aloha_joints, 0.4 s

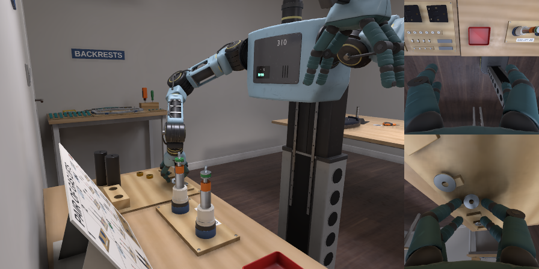R joints 57 51 -101 104 54 -88 84, 333 -302 27, -16 -43 -89, 94 -33 -1, 32, tips 19 -24 131, 19 24 131, -19 24 131, -19 -24 131. L joints -37 87 67 126 106 -115 127, 321 371 412, 0 0 -100, 0 -100 0, 112, tips 19 66 131, 19 -66 131, -19 -66 131, -19 66 131. Torso joints 775. Base. Camera 758 632 416, -50 -84 -21, -86 51 0
[-0.652, 1.512, 1.170, 2.198, 1.853, -2.013, 2.212, 1.00, 0.019, 0.066, 0.131, 0.019, -0.066, 0.131, -0.019, -0.066, 0.131, -0.019, 0.066, 0.131, 0.989, 0.885, -1.767, 1.810, 0.949, -1.537, 1.467, 0.29, 0.019, -0.024, 0.131, 0.019, 0.024, 0.131, -0.019, 0.024, 0.131, -0.019, -0.024, 0.131, 0.775, 0.000, 0.000, 0.000]

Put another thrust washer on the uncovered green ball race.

[-0.652, 1.512, 1.170, 2.198, 1.853, -2.013, 2.212, 1.00, 0.019, 0.066, 0.131, 0.019, -0.066, 0.131, -0.019, -0.066, 0.131, -0.019, 0.066, 0.131, 0.989, 0.885, -1.767, 1.810, 0.949, -1.537, 1.467, 0.16, 0.019, -0.016, 0.131, 0.019, 0.017, 0.131, -0.019, 0.018, 0.131, -0.019, -0.017, 0.131, 0.775, 0.000, 0.000, 0.000]
